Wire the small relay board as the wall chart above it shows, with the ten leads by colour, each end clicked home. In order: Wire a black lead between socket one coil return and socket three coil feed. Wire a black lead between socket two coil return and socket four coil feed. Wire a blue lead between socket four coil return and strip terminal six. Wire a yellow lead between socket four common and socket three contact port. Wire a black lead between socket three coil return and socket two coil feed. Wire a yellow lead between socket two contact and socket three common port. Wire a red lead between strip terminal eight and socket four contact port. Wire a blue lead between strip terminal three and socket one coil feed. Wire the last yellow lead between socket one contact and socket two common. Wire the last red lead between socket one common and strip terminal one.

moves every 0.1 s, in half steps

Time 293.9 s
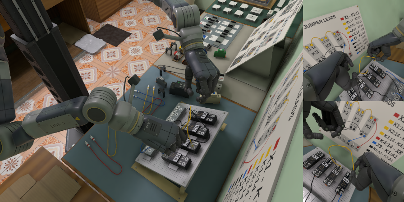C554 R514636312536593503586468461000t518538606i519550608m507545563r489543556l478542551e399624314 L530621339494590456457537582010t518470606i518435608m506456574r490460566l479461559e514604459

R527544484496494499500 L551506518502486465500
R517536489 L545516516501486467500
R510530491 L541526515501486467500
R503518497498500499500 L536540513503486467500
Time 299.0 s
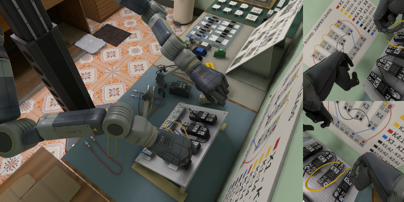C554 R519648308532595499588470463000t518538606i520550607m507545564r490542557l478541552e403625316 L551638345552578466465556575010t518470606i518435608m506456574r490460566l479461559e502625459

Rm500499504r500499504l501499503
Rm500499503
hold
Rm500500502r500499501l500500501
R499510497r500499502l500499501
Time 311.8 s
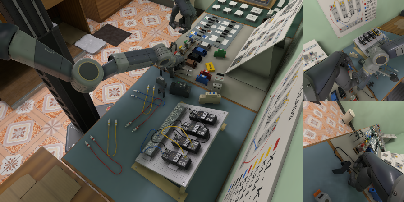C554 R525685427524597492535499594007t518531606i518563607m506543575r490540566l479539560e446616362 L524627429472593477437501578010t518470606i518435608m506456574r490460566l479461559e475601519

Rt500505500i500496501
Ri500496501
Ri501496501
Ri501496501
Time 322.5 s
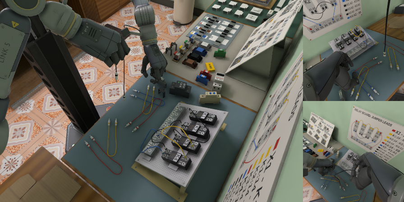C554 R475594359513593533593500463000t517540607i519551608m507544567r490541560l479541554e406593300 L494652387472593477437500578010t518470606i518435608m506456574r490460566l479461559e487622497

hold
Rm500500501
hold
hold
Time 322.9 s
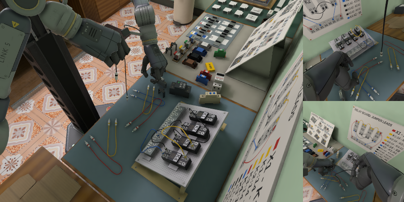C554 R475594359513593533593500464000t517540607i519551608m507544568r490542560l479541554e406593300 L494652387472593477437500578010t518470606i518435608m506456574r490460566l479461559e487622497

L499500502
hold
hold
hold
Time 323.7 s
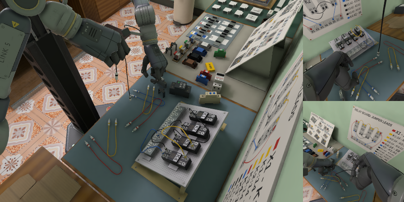C554 R475594359513593533593500464000t517540607i519551608m507544568r490542560l479541554e406593300 L494652388472593477437500578010t518470606i518435608m506456574r490460566l479461559e487622497

hold
hold
hold
hold
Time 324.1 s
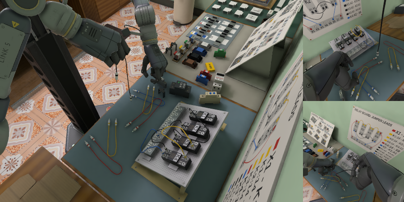C554 R475594359513593533593500464000t517540607i519551608m507544568r490542560l479541554e406593300 L494652388472593477437500578010t518470606i518435608m506456574r490460566l479461559e487622497

hold
hold
hold
L485496482499500502500
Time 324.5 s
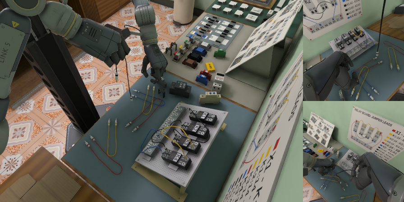C554 R475594359513593533593500464000t517540607i519551608m507544568r490542560l479541554e406593300 L494652387472593477437500578010t518470606i518435608m506456574r490460566l479461559e487622497

L470494459499500504500
L458492440496500505500
L452492432496500505500
L456494439497500503500e518522434
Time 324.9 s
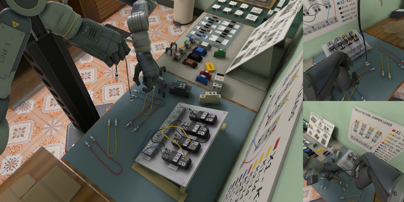C554 R475594359513593533593500463000t517540607i519551608m507544568r490542560l479541554e406593300 L485650374469592475437500578010t518470606i518435608m506456574r490460566l479461559e491628484

L463494455495500502500e512514449
L470494470
L476496479
L476498483
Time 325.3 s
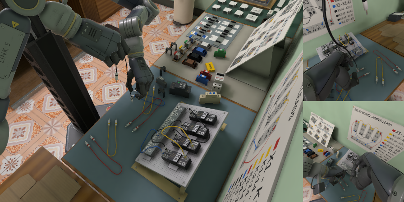C554 R475594359513593533593500464000t517540607i519551608m507544568r490542560l479541554e406593300 L479650367468591474437500578010t518470606i518435608m506456574r490460566l479461559e493630475

L478498486
L486498491
hold
hold
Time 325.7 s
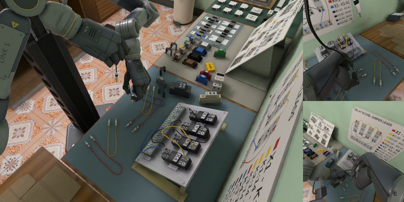C554 R475594358513593533593500464000t517540607i519551608m507544568r490542560l479541554e406593300 L477650365468591474437501578010t518470606i518435608m506456574r490460566l479461559e493632472

hold
L497498501
L500496500t500496500i501505500
Lt500495500
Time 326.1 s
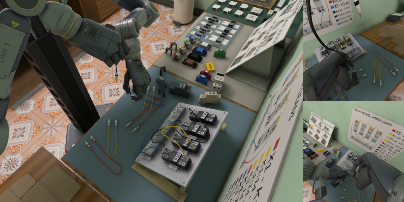C554 R475594359513593533593500464000t517540607i519551608m507544568r490542560l479541554e406593300 L477649365468591473437501578007t518469606i518437608m506456574r490460566l479461559e493631472

Li501505499
Li500505500
Li500505500
Lt500499500i500505500
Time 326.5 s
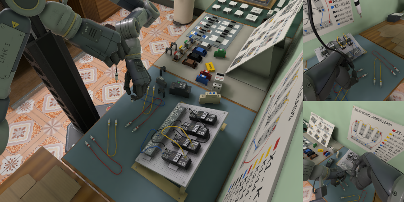C554 R475594359513593533593500464000t517540607i519551608m507544568r490542560l479541554e406593300 L477649365468591473437501578000t518465606i518443608m506456574r490460566l479461559e493631472

Lt500498500i501505500
Lt500497500i501505499
Lt500497500i501505499
Lt500497500i500505499
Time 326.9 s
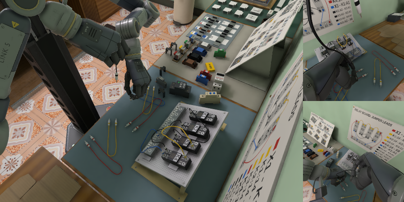C554 R475594359513593533593500464000t517540607i519551608m507544568r490542560l479541554e406593300 L477649365468591473437501578000t518463606i519448608m506456574r490460566l479461559e493631472

Lt500496500
Lt500496500i501504499
Lt500498499i500501499
Lt500496497i501505496m500500499
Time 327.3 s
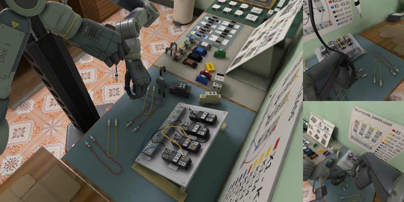C554 R475594359513593533593500464000t517540607i519551608m507544568r490542560l479541554e406593300 L477649365468591473437501578000t518462607i519449609m506456574r490460566l479461559e493631472

Lt501492495i502508494m500500497r500500497l500499498
Lt501489494i502511493l501500497
Lm500500497r500500497
Li502510494m500500497r500500497l501499497
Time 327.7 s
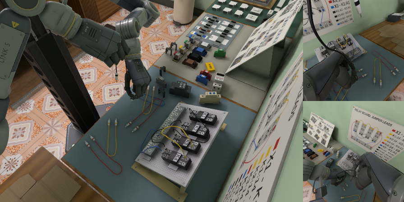C554 R475594359513593533593500464000t517540607i519551608m507544568r490542560l479541554e406593300 L477649365468591473437501578000t518461607i520450608m507456571r490460563l479461556e493631472

Lm500500497l501499498
Lm500500497r500500497l500500498
Li502510493m500500497r500499497l500500498
Lm500500497l500500498
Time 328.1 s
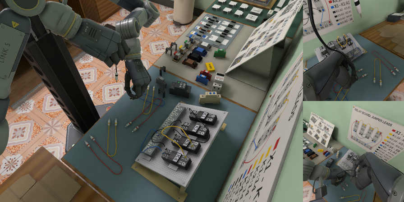C554 R475594359513593533593500464000t517540607i519551608m507544568r490542560l479541554e406593300 L477649365468591473437501578000t518461607i519450608m507456567r490459559l479460554e493631472

Lm500500497r500499497l500499498
Lm500500497
Lr500499498l500499499
Lm500499498l500499499
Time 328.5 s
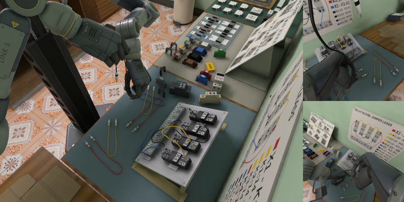C554 R475594359513593533593500464000t517540607i519551608m507544568r490542560l479541554e406593300 L477649365468591473437501578000t518461607i519450608m507456564r490458557l478459552e493631472

hold
Lr499499499l500499499
hold
hold
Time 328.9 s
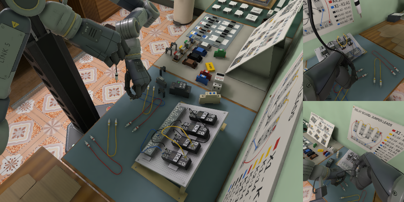C554 R475594359513593533593500464000t517540607i519551608m507544568r490542560l479541554e406593300 L477649365468591473437501578000t518461607i519450608m507455563r490457556l478458551e493631472

hold
R497502501 L499496502
R493510495 L504478508
R487522489500502500500 L509456516
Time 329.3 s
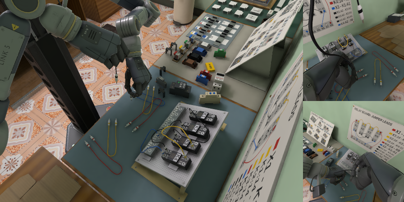C554 R474595358513593533593500463000t517540607i519551608m507544568r490542560l479541554e405594300 L478646366468591473437501578000t518461607i519450608m507455563r489457556l478458551e494631472

R483534483 L516432525503500499500e534464500
R478542479500504500500 L521416531503500497500e545452499
R476550479500504500500 L521408531e546446495
R478556479500504500500 L518406528503500499500e548444492
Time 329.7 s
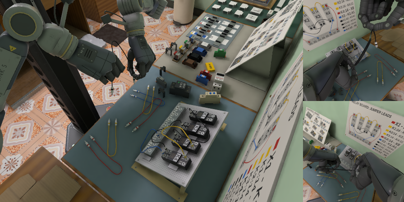C554 R470606353514593533592500461000t517540607i519551608m507544568r490542560l479541554e396603301 L483628373469592475437500578000t518461607i519450608m507455563r489457556l478458551e502622472

R485558488500504500500 L511402521e548436479
R492560499500504500500 L506400513501502496500e549430471
R500556511500504500500 L501400503501502496500e547422458
R505548517498504499500e490528516 L497402497503500499500e541418451
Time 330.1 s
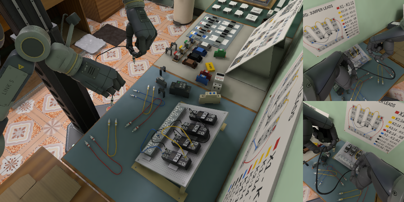C554 R469618353515593533591500458000t517540607i519551608m507544568r490542560l479541554e388614305 L484606374471593476438501578000t518461607i519450608m507455563r489457556l478458551e513606466

R508542518498504499500e496520511 L493410491503500499500e533420450
R508536518 L490420488e523428453
R505528515500502500500 L489432490
R504522512500502500500 L490446492501500498500
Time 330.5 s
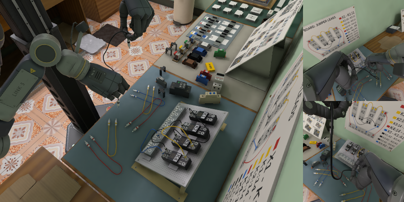C554 R471626356516593532590500456000t517540607i519551608m507544568r490542560l479541554e387618307 L483590372472593477438500578000t518461607i519450608m507455563r489457556l478458551e518590456

R503516510500502500500 L493462495
R502510507 L496476499
R501504504 L498488499
hold
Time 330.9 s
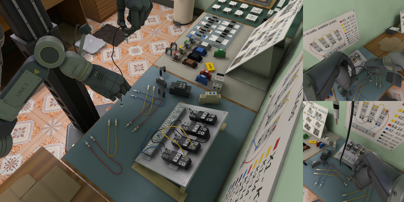C554 R472628357516593532590500456000t517540607i519551608m507544568r490542560l479541554e388620308 L482586371473593477438500578000t518461607i519450608m507455563r489457556l478458551e519585453

hold
hold
hold
hold
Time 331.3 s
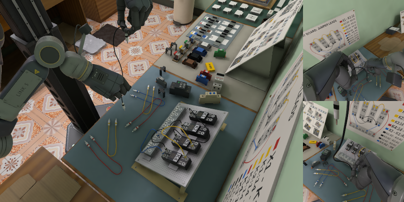C554 R472628357516593532590500456000t517540607i519551608m507544568r490542560l479541554e388620308 L482586371472593477438500578000t518461607i519450608m507455563r489457556l478458551e519585453

hold
hold
hold
hold
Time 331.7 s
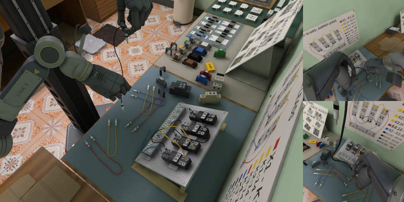C554 R472628357516593532590500456000t517540607i519551608m507544568r490542560l479541554e388620308 L482586371472593477438500578000t518461607i519450608m507455563r489457556l478458551e519585453

hold
hold
hold
R499500502t500502499i500499499l500500501
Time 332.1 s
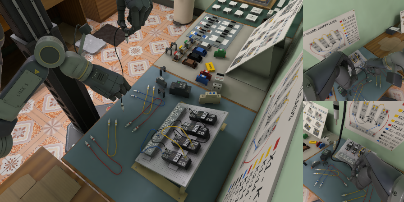C554 R472628357516593532590500456000t517540607i519551608m507544568r490542560l479541555e388620308 L482586371472593477438500578000t518461607i519450608m507455563r489457556l478458551e519585453

Rt500497499i499505500m499500502r500500502l501499502
Rt500491501i498511500m499501503r500499505l501498503
Rt500490500i498513500m499501504l500498503
Ri499509500m500500502r500499503l500499502
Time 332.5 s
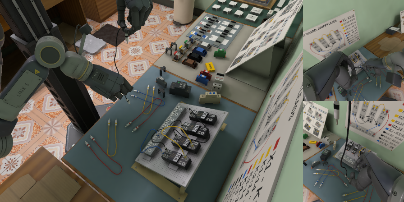C554 R472628357516593532590500456007t517532607i518562608m506545571r490540565l479539558e388620308 L482586371472593477438500578000t518461607i519450608m507455563r489457556l478458551e519585453

Rm500500502r500500502l500500502
hold
Rt500499500m500500502
R492500493
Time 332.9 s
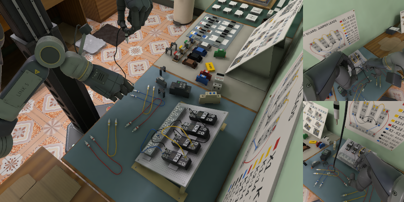C554 R472628357516593532590500456010t517530607i518564608m506544573r490541566l479539559e388620309 L482586371472593477438500578000t518461607i519450608m507455563r489457556l478458551e519585453

R480504478m500499501
R467512461500496500500m500499501
R458522446500494500500e406516519
R461540450500494500500e404522531
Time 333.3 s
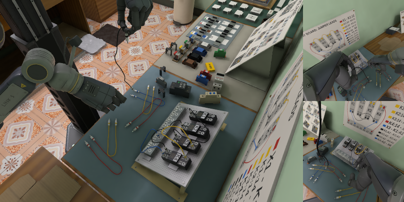C554 R465632348515593532591500458010t517529607i518564608m506543574r490541566l479539559e374622311 L482586371472593477438500578000t518461607i519450608m507455563r489457556l478458551e519585453

R470562466500494500500e418530545
R482574481500494500500e438532548
R491572490500494500500e453524542
R496560494e468516531
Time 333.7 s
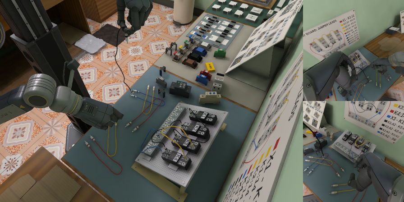C554 R462647343514593534593500462009t517529607i518564608m506543574r490541566l479539559e359629321 L482586371472593477438500578000t518461607i519450608m507455563r489457556l478458551e519585453

R495544496498498499500
R494526498498498499500
hold
hold
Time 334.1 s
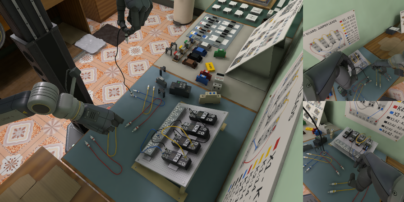C554 R461652343514593533593499463009t517529607i518564608m506543574r490541566l479539559e356630324 L482586371472593477438500578000t518461607i519450608m507455563r489457556l478458551e519585453

R499500502
hold
hold
hold
